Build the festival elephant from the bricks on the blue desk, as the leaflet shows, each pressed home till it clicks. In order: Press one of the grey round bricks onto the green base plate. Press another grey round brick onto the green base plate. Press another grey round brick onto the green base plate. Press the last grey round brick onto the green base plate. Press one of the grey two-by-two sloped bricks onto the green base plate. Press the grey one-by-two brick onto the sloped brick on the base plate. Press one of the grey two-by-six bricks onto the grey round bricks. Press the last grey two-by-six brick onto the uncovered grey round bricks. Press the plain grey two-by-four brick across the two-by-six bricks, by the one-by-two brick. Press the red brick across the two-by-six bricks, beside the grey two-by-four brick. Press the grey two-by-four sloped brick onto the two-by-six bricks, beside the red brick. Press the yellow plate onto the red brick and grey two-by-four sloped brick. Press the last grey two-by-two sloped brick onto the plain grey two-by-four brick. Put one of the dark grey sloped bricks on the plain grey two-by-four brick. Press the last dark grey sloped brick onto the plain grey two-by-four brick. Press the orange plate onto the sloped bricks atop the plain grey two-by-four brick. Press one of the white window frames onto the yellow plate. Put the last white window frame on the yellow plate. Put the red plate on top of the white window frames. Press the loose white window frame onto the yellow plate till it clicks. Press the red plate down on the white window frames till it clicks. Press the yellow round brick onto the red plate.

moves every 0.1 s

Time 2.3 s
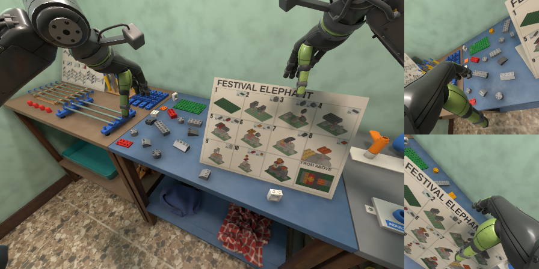C540 R559543352499600500518500598096t515488623i521606624m504606625r487607622l472604602e602538284 L455556347500600500484500401096t515512623i521394624m504394625r487393622l472396602e390544296

R501499499 L500499499
R500497499 L501497499
R500492499e500493500 L501492499e500493500
R500484498e500485500 L501484499e500485500
R501477498e500480500 L500477499e500480500
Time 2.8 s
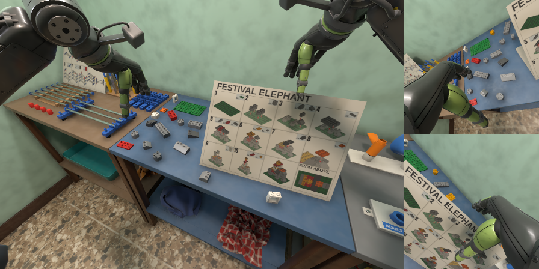C540 R559543352499600500518500598096t515488623i521606624m504606625r487607622l472604602e601538284 L455556347500600499484499401096t515512623i521394624m504394625r487393622l472396602e390544296

R501473498e498477501 L500473498e502478501
R500476499e499478501 L501475498e501479501
R500477499e500478500 L501477499e501478501
R501477499e500478500 L500477499e500478500
R501477499e500478500 L500477499e500478500
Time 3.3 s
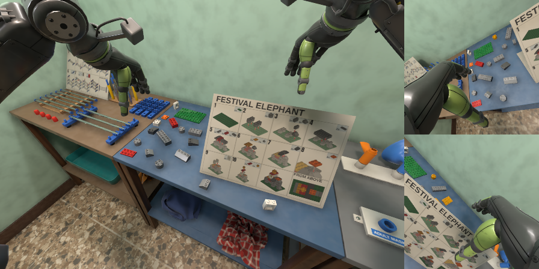C540 R560541352500600500518500598096t515488623i521606624m504606625r487607622l472604602e601538284 L455555347500600499484499401096t515512623i521394624m504394625r487393622l472396602e390544296

R500478499e500479500 L501477499e500478500
R500479499e500480500 L501478499e500479500
R501479498e500481500 L500479498e500480500
R501479498e500481500 L500480498e500481501
R501479499e500480500 L501479499e500480501
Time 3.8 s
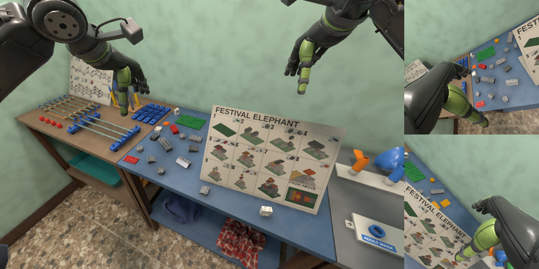C540 R560541352499600500517500598096t515488623i521606624m504606625r487607622l472604602e601538284 L455555347500600499484499401096t515512623i521394624m504394625r487393622l472396602e390544296

R500482499e501482500 L501482499e500481500
R500489499e502487500 L501488499e499486499
hold
R501499498
L500499498
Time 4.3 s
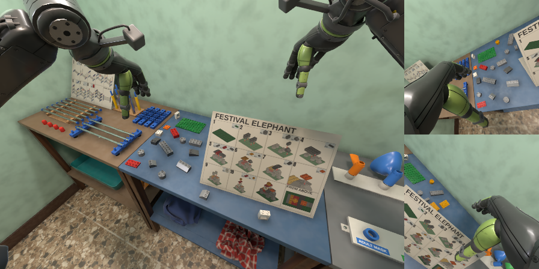C540 R560544352500600500518500598096t515488623i521606624m504606625r487607622l472604602e602538283 L455557347500600499484499401096t515512623i521394624m504394625r487393622l472396602e389544296

hold
hold
hold
Li501500500r500505501
Lm501500500r500528499l501515506
Li502500500m502500500r501560478l505546502
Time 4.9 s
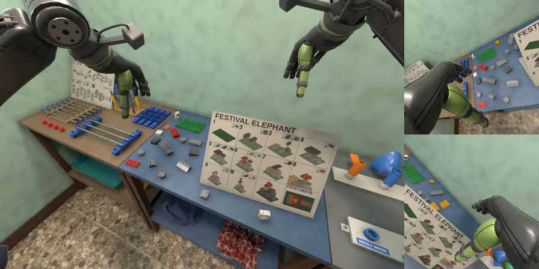C540 R560543352499600500518500598096t515488623i521606624m504606625r487607622l472604602e602538283 L455556347500600499484499401096t515512623i522395624m505394625r487413622l473406607e389544296

Lr502558452l507563477
Lr504532448l506546454
Lr502507468l503517460
Lr500500489l501500479
hold
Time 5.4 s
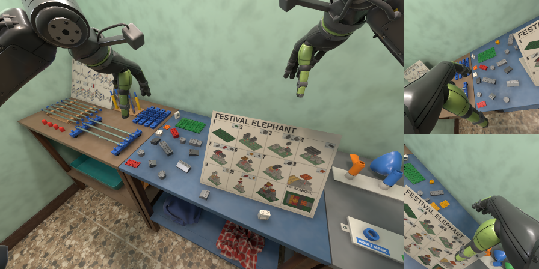C540 R560543352499600500518500598096t515488623i521606624m504606625r487607622l472604602e602537283 L455556347500600500484500401096t515512623i523394624m506394625r490460567l479461562e389544296

R503500497 L499502501500501500500t500491501i501512501m500509500r500500499l501500497
R508503491 L496509505500503500500t500488501i501515501m500512500l500500498
R516506485 L492519511500505500500t500486501i500513500m500512500
R523510478 L488528517501507500500t500488500i500511500m500512500
R528513474 L485536522501509500500t500487500i500512500m500512500
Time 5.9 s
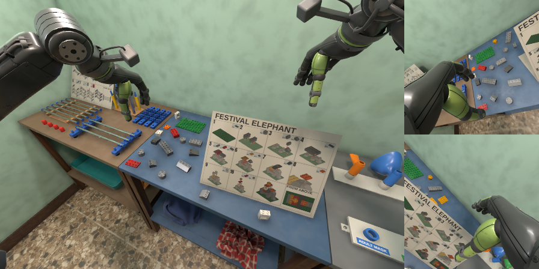C540 R567547345500600501518500598096t515488623i521606624m504606625r487607622l472604602e608541279 L451566353500600500475500403067t515495624i524414625m506411625r490460566l479461559e386548293

R531515471 L482540524500510500500t500488500i500510500m500512500
R533516469 L481542525500510500500t500495500i500505500m500505500
R534516469 L481543526501510500500t500497500i500502500m500505500
R533516469499499500500 L481544526501511500500t500501500m500501500
R532515470 L481544526501511500500t500494499i500504499m500504499r500500499l500500499e500511500
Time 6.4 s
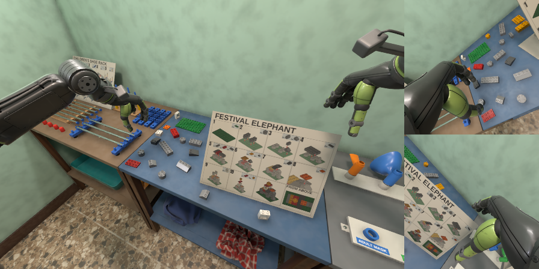C540 R584556329500600500517500599096t515488623i521606624m504606625r487607622l472604602e623549261 L441590367500600499456499410051t515487624i524422625m506420625r490460566l479461559e383558290

R530514472 L481544527501511500500t500499500i500501500m500501500l501500500
R524511476 L481543527501511500500t500492499i500504499m500505499r500500498l501500499
R517508483 L481544526501511500500t500501500i500498500m501500500r500500501l500500501
R508503492 L482544526501510500500t500501500r500500501
L483544524501509500500
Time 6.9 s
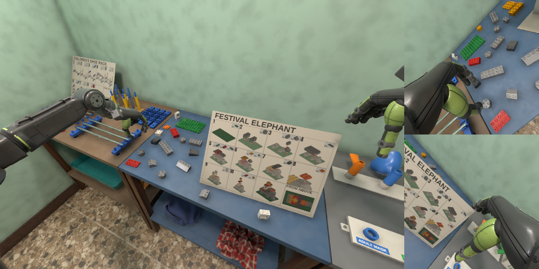C540 R594561321500600500517500599096t515488623i521606624m504606625r487607622l472604602e630553246 L431614382500600500439499420046t515484624i524422625m507422625r490460566l478461560e387565294

L486541520501508500500
L490534514501506500500
R500499498 L494525507501504500500
L497517502
L499507500
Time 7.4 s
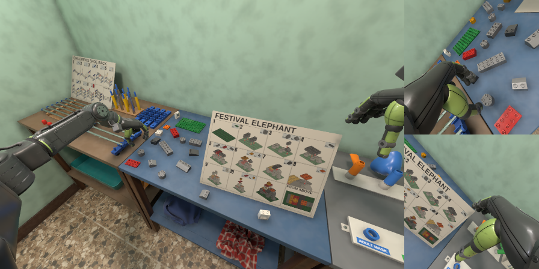C540 R593560321500600500517500599096t515488623i521606624m504606625r487607622l472604602e630553245 L426629388500600500433500426047t515484624i524422625m507422625r490460566l478461560e393573299

hold
hold
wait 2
L500497499
R500498498 L500497498
L500497498
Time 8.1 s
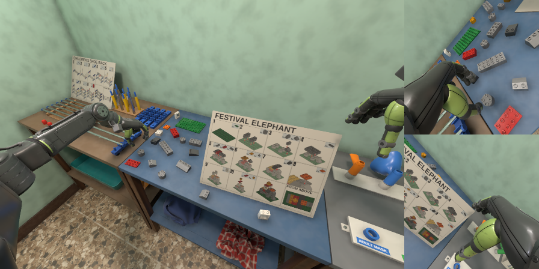C540 R593560321500600500517500599096t515488623i521606624m504606625r487607622l472604602e630553245 L427629388500600500433500426047t515484624i524422625m507422625r490460566l478461560e393573298

hold
hold
L496502497
L493506495
L495512495
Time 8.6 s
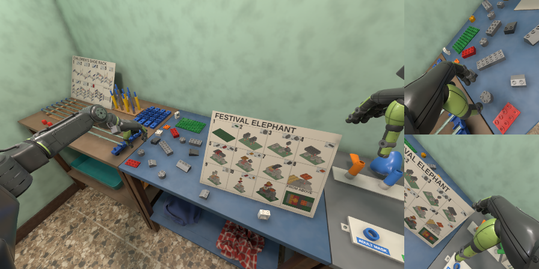C540 R594560321500600500517500599096t515488623i521606624m504606625r487607622l472604602e630553245 L425631387500600500433500426047t515484624i524422625m507422625r490460566l478461560e392574298

L498518497e502504500
L500524499
L500525500
L501522499
L500515499500500500500
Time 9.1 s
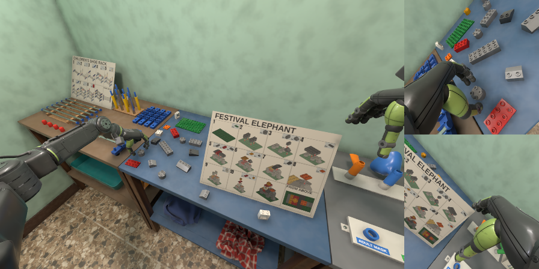C540 R594561321500600500517500599096t515488623i521606624m504606625r487607622l472604602e630553245 L425643386500600500433500426047t515484624i524422625m507422625r490460566l478461560e395578298

L500509498
L500504499
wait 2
L500499499
hold
Lt500494500i500505500m500505500
Lt500488500i500512500m500511500
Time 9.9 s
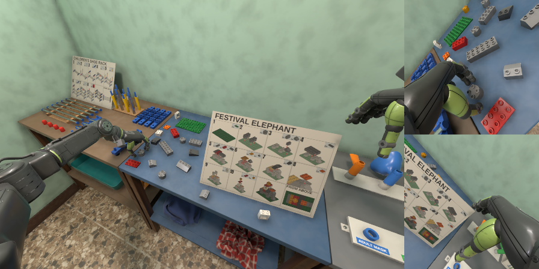C540 R594560321500600500517500599096t515488623i521606624m504606625r487607622l472604602e630553245 L425645386500600500433500426045t515483624i524423625m507423625r490460566l478461560e396580298

Lm500511500
Lt500497500i499500500m499501500
Lt501488497i499504499m499504498r500499498l501500498
Lt502477492i499510497m499510496r500500497
L500497499t503472490i499515496m500514495r500500497l501500497
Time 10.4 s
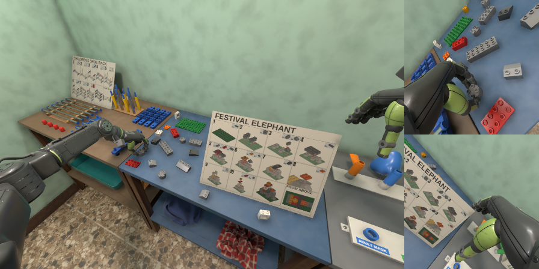C540 R594560321500600500517500599096t515488623i521606624m504606625r487607622l472604602e630553245 L425645386500600500433500426025t515471623i524431625m506431624r490460565l479461558e396580298

L500490499t502475491r500500497l501500497
L501482499i498515496m500514495r500500497
L505474499500497500500t502477492i498513497m499512496r500500497l500500498
L510470498500493500500t502478493i498512497r500500497l500500498
L515475497500489500500t502480493i498510497m500510497l500500498
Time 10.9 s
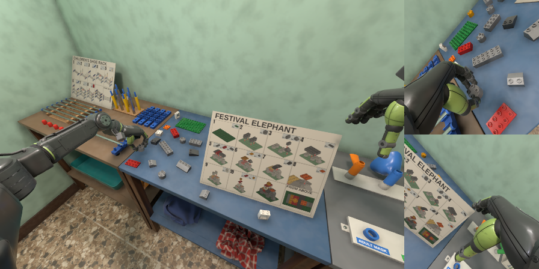C540 R594560321500600500517500599096t515488623i521606624m504606625r487607622l472604602e630553245 L427636386500600500437500422024t515471624i524432625m506433624r491460560l479461555e393575297

L521482498500487500500t502482495i498509498m500508498r500499497l500499498
L523486498500486500500t501484496i499508498l500499498
L522487498500486500500t501485496m500507498
L518489498500488500500t501487496i499507498r499499499l500499499e502491504
L514492498500491500500t501488497m500506498r499499499
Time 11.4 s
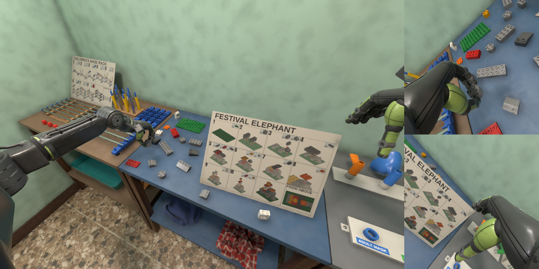C540 R593561321500600500517500599096t515488623i521606624m504606625r487607622l472604602e630553245 L437629385499600500457500410024t515472624i524432625m506432625r490459557l479460552e391571298

L508494498500494499500l500499499
Lr500499499l500499499
Lt501487496
hold
hold
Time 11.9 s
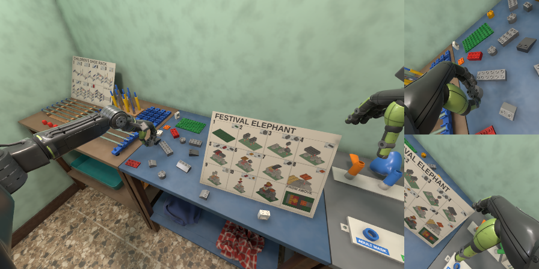C540 R594561321500600500517500599096t515488623i521606624m504606625r487607622l472604602e630553245 L439628385500600500462500407025t515472624i524432625m506432625r490458556l478458551e392570298

Lt501485496m500507498r500499500
Lt502484495i499508498m500507497
L499500499m500508497
R500499499
hold
hold
